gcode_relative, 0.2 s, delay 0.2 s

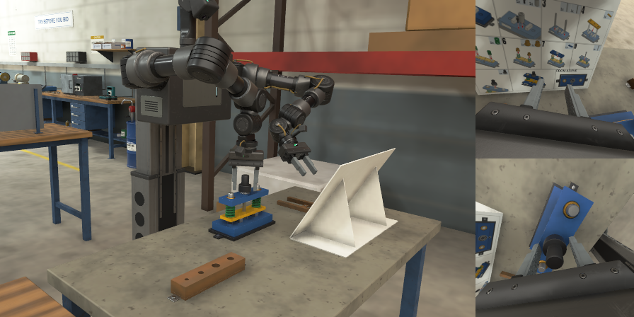R 429 -114 143, 0 0 -100, -82 -58 0, 55. L 542 107 177, 77 -26 -58, -32 -95 0, 42. Camera 1187 -1156 506, -59 78 -21, 79 61 4

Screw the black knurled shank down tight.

T1 G91 G1 X0.0 Y-0.5 Z-0.2 A0.4 B0.2 C23.5 S55.5
